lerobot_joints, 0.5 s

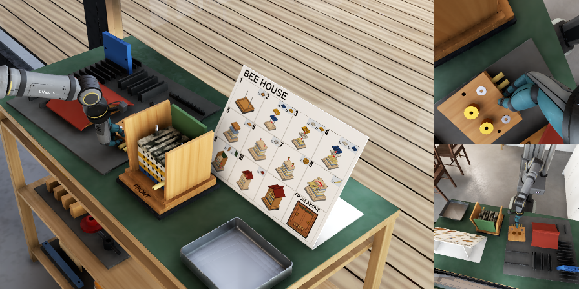R joints -12 45 -26 71 29 53 147, 650 -24 34, 79 19 -58, -57 -14 -81, 0, tips 13 34 104, 13 49 106, 5 38 52. Torso joints 451. Base. Camera -93 -1333 1131, 51 61 -60, 77 -64 1
{"j1.pos": -12.0, "j2.pos": 45.1, "j3.pos": -25.7, "j4.pos": 70.8, "j5.pos": 29.2, "j6.pos": 53.3, "j7.pos": 147.3, "grip.pos": 0, "thumb_x.pos": 13.1, "thumb_y.pos": 34.1, "thumb_z.pos": 104.2, "index_x.pos": 13.3, "index_y.pos": 49.4, "index_z.pos": 105.7, "middle_x.pos": 5.4, "middle_y.pos": 38.1, "middle_z.pos": 52.3, "t1.pos": 450.6, "forward.pos": 0.0, "left.pos": 0.0, "turn_left.pos": 0.0}

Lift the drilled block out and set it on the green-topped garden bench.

{"j1.pos": -11.5, "j2.pos": 50.7, "j3.pos": -27.2, "j4.pos": 59.1, "j5.pos": 26.2, "j6.pos": 65.9, "j7.pos": 152.2, "grip.pos": 0, "thumb_x.pos": 13.5, "thumb_y.pos": 32.5, "thumb_z.pos": 104.2, "index_x.pos": 13.8, "index_y.pos": 51.9, "index_z.pos": 105.0, "middle_x.pos": 5.3, "middle_y.pos": 38.1, "middle_z.pos": 52.2, "t1.pos": 450.5, "forward.pos": 0.0, "left.pos": 0.2, "turn_left.pos": 0.0}
